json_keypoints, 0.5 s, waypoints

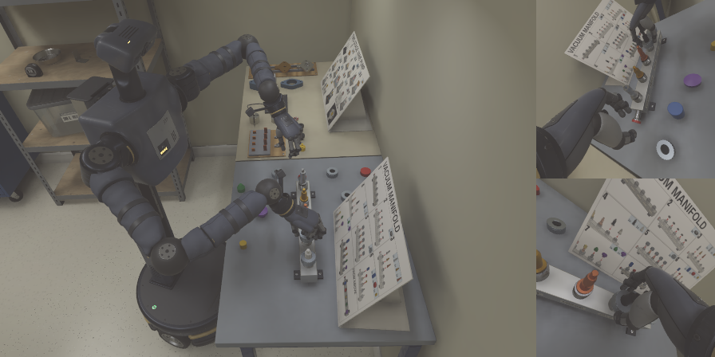R 618 -72 93, 1 1 -100, 98 20 1, 42, tips 14 17 125, 24 74 126, 6 74 126, -10 43 56, -22 42 51. L 458 219 154, 0 0 -100, -87 49 0, 32, tips 15 -23 124, 24 -70 126, 7 -70 125, -10 -40 66, -22 -39 60. Base. Camera 833 -791 1062, -30 65 -69, 93 35 -7
{"right": {"points": [617.8, -72.7, 212.7, 587.9, -78.4, 92.5, 649.0, -65.8, 92.9], "thumb": [14.2, 16.6, 124.5], "index": [24.2, 73.7, 125.8], "middle": [6.2, 74.3, 125.6], "ring": [-10.0, 43.0, 55.9], "little": [-21.9, 41.7, 50.8]}, "left": {"points": [458.3, 219.2, 274.0, 435.6, 232.0, 154.0, 480.9, 206.4, 154.1], "thumb": [15.0, -23.1, 124.3], "index": [24.2, -70.3, 125.6], "middle": [6.8, -70.2, 125.3], "ring": [-10.2, -39.9, 65.8], "little": [-21.5, -39.2, 59.5]}, "base": [0.0, 0.0, 0.000]}

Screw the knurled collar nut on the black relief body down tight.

{"right": {"points": [617.5, -73.9, 213.3, 574.2, -82.3, 93.1, 662.1, -64.2, 93.6], "thumb": [14.7, 4.7, 124.6], "index": [24.2, 89.4, 125.8], "middle": [6.3, 89.1, 125.7], "ring": [-9.9, 40.3, 63.8], "little": [-20.9, 39.1, 57.7]}, "left": {"points": [458.0, 218.9, 274.1, 435.2, 231.7, 154.1, 480.7, 206.0, 154.1], "thumb": [15.0, -22.8, 124.1], "index": [24.2, -70.3, 125.5], "ring": [-10.3, -39.9, 65.7], "little": [-20.8, -39.3, 59.0]}}
